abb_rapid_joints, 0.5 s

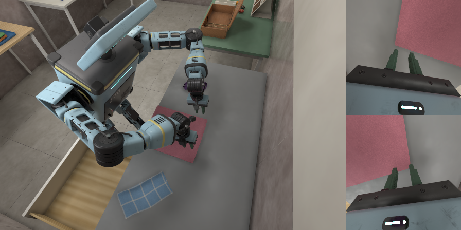R joints 125 19 -115 92 89 -63 -23, 551 -71 916, 22 2 -98, 97 12 22, 31. L joints 114 36 -100 106 76 -79 -10, 517 161 913, 20 4 -98, -97 -15 -21, 29. Torso joints 436. Base. Camera 705 -457 1792, -30 49 -82, 88 47 -4
T_ROB_R: MoveAbsJ [125.1,19.0,-115.0,92.3,88.7,-63.5,-23.4], vmax, fine, tool0;
T_ROB_R: g_MoveTo 30.9;
T_ROB_L: MoveAbsJ [114.0,36.4,-100.2,105.6,76.0,-78.7,-9.8], vmax, fine, tool0;
T_ROB_L: g_MoveTo 29.0;
Set_torso [436.0];
Set_base [0.0,0.0,0.0];

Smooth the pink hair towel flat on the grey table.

T_ROB_R: MoveAbsJ [125.5,21.0,-118.1,99.4,77.6,-59.6,-12.8], vmax, fine, tool0;
T_ROB_R: g_MoveTo 24.9;
T_ROB_L: MoveAbsJ [112.8,34.9,-102.2,109.3,66.6,-77.1,-3.9], vmax, fine, tool0;
T_ROB_L: g_MoveTo 23.0;
